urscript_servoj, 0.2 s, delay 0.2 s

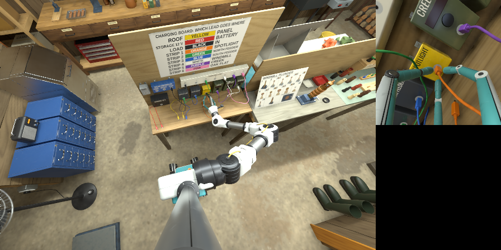R joints 50 68 -98 98 -58 -50 -40, 657 -354 75, 99 0 -14, -14 0 -99, 24, tips 0 -19 200, 16 9 199, -16 9 199. Torso joints 428. Base. Camera 37 -24 1048, 37 -8 -93, -24 -97 0
servoj([0.8789, 1.1930, -1.7174, 1.7132, -1.0079, -0.8655, -0.7048])
rq_move(220)
set_thumb([0.000, -0.019, 0.200])
set_index([0.016, 0.009, 0.199])
set_middle([-0.016, 0.009, 0.199])
set_torso([0.428])
set_base([0.000, 0.000, 0.0000])

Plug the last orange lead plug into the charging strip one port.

servoj([0.8733, 1.2430, -1.7221, 1.8212, -0.9325, -0.8834, -0.7897])
rq_move(221)
set_thumb([0.000, -0.018, 0.200])
set_index([0.015, 0.009, 0.200])
set_base([0.000, 0.000, -0.0002])
